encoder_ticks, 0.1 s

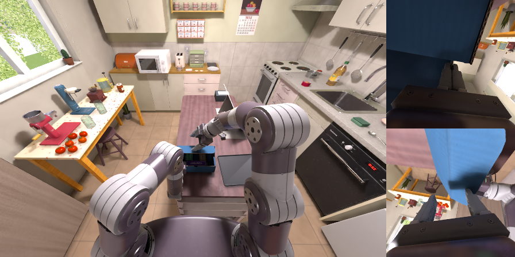R joints -10 26 -7 116 -127 -38 48, 472 -8 1118, 21 54 -82, -95 -10 -31, 69. L joints -28 26 66 96 29 -92 5, 482 85 997, 100 1 -9, -1 100 -2, 6. Torso joints 763. Base. Camera 24 -2 1643, 73 0 -69, -1 -100 0
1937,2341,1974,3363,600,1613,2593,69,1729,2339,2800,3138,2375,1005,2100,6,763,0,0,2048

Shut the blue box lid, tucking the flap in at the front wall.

1925,2396,1992,3337,604,1607,2615,66,1728,2336,2797,3140,2377,1009,2097,0,763,0,0,2048
